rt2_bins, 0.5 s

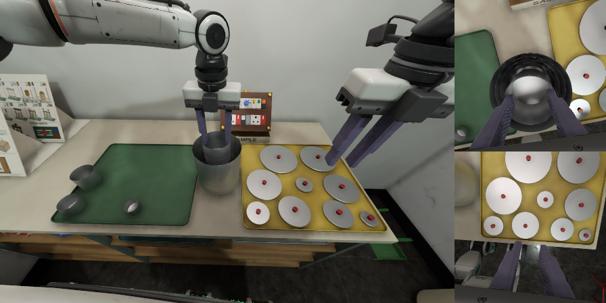R 380 -210 268, 0 0 -100, 0 -100 0, 32. L 490 75 199, 0 0 -100, 0 -100 0, 57. Base. Head 6 46. Camera 150 8 506, 69 7 -72, 10 -100 0

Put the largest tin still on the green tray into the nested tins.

0 128 128 128 128 128 128 191 127 127 57 128 128 128 138 128 128 128 128 128
